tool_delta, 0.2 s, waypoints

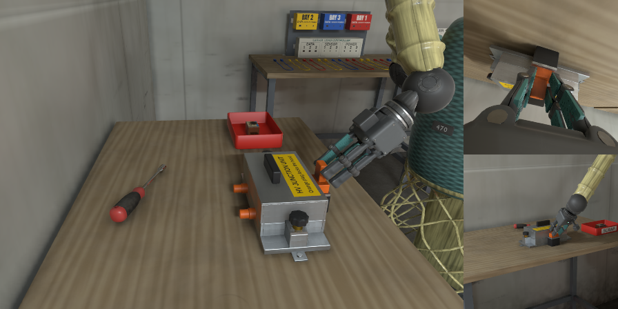R 209 323 594, -70 70 -9, 12 -1 -99, 27. Base. Camera 409, 1 44 90, 100 -2 0

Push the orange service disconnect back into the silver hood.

R507500507500501501490 B500500500
